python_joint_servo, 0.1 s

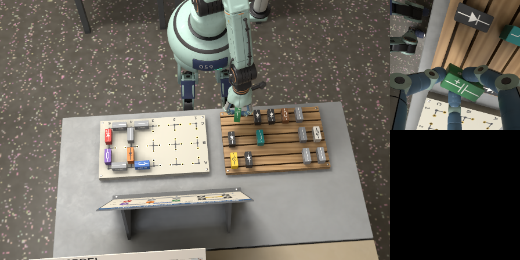R joints -13 16 133 -4 23 27, 321 82 885, 0 1 -100, 98 -18 -1, 25, tips 0 -22 146, 18 10 145, -18 10 145. Torso joints 270. Base. Camera 1230 -128 2478, -46 2 -89, 7 100 -1
arm.servo_j([-0.231, 0.288, 2.317, -0.067, 0.403, 0.468])
arm.gripper.move(0.025)
arm.move_thumb(0.000, -0.022, 0.146)
arm.move_index(0.018, 0.010, 0.145)
arm.move_middle(-0.018, 0.010, 0.145)
torso.move(0.270)
base.move(0.000, 0.000, 0.000)

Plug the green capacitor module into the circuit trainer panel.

arm.servo_j([-0.146, 0.274, 2.288, -0.043, 0.446, 0.643])
arm.gripper.move(0.011)
arm.move_thumb(0.000, -0.016, 0.144)
arm.move_index(0.009, 0.005, 0.142)
arm.move_middle(-0.010, 0.006, 0.142)
